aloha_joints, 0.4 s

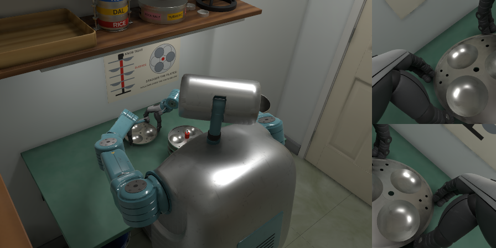R joints 76 28 -76 60 61 -45 31, 690 -188 20, -2 15 -99, 99 12 0, 70, tips 13 4 124, 20 89 125, 4 89 125. L joints 83 -6 -91 39 50 -49 64, 678 -38 20, 0 -15 -99, -100 -2 0, 71, tips 13 -4 124, 20 -90 125, 4 -89 125. Torso joints 249. Base. Camera -385 503 1042, 60 -51 -62, -61 -79 6
[1.447, -0.107, -1.590, 0.675, 0.870, -0.857, 1.119, 0.74, 0.013, -0.004, 0.124, 0.020, -0.090, 0.125, 0.004, -0.089, 0.125, 1.333, 0.495, -1.324, 1.041, 1.060, -0.779, 0.535, 0.73, 0.013, 0.004, 0.124, 0.020, 0.089, 0.125, 0.004, 0.089, 0.125, 0.249, 0.000, 0.000, 0.000]

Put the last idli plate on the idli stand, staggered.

[1.449, -0.112, -1.587, 0.672, 0.872, -0.856, 1.117, 0.72, 0.017, -0.005, 0.125, 0.022, -0.089, 0.126, 0.004, -0.089, 0.125, 1.335, 0.492, -1.323, 1.045, 1.059, -0.782, 0.540, 0.72, 0.017, 0.005, 0.124, 0.021, 0.089, 0.125, 0.004, 0.088, 0.125, 0.249, 0.000, 0.000, 0.000]
